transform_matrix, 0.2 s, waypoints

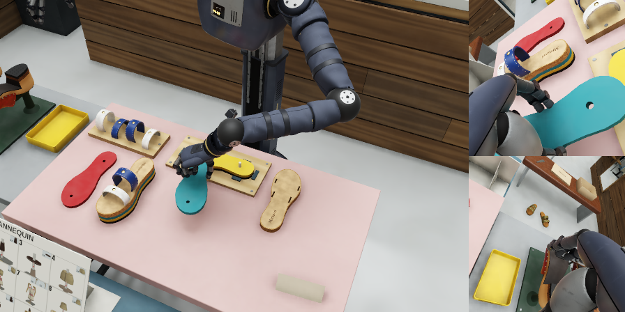R 469 -391 1204, 0 0 -100, 100 0 0, 96, tips 15 -12 123, 21 106 124, 4 106 125, -13 107 122, -28 104 102. L 528 202 922, 1 0 -100, -44 90 -1, 53, tips 15 -12 124, 24 -78 125, 7 -82 125, -10 -41 59, -20 -37 58. Base. Camera 1164 813 1919, -55 -41 -73, -60 80 1
right matrix: 0.001 1.000 0.000 0.469 1.000 -0.001 0.000 -0.391 0.000 0.000 -1.000 1.204; gripper: 0.096; thumb: 0.015 -0.012 0.123; index: 0.021 0.106 0.124; middle: 0.004 0.106 0.125; ring: -0.013 0.107 0.122; little: -0.028 0.104 0.102
left matrix: -0.896 -0.445 0.014 0.528 -0.445 0.896 0.000 0.202 -0.012 -0.006 -1.000 0.922; gripper: 0.053; thumb: 0.015 -0.012 0.124; index: 0.024 -0.078 0.125; middle: 0.007 -0.082 0.125; ring: -0.010 -0.041 0.059; little: -0.020 -0.037 0.058
base: 0.000 0.000 0.000

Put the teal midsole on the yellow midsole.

left matrix: -0.987 -0.164 0.005 0.505 -0.164 0.986 -0.008 0.201 -0.004 -0.009 -1.000 0.923; gripper: 0.038; thumb: 0.016 -0.039 0.119; index: 0.023 -0.064 0.123; middle: 0.005 -0.067 0.122; ring: -0.010 -0.041 0.058; little: -0.019 -0.037 0.057
